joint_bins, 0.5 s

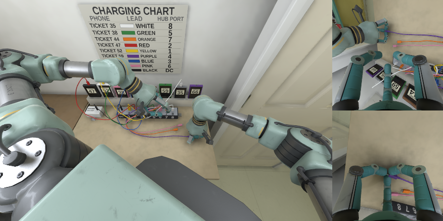R joints 73 -2 -95 85 104 -101 2, 427 102 6, 0 0 -100, -47 88 0, 6, tips 0 -10 131, 10 5 132, -11 5 132. L joints 96 83 -103 137 103 -54 39, 379 247 179, 32 -53 -78, -79 31 -53, 30, tips 0 23 147, 20 -11 146, -20 -11 147. Torso joints 487. Base. Head 33 50. Camera 89 46 598, 54 35 -77, 55 -84 0

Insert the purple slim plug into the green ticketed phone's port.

121 150 168 124 153 147 75 0 128 128 129 128 128 128 128 128 128 125 96 131 124 104 130 167 58 128 128 128 128 128 128 128 128 128 128 128 128 128 128 128
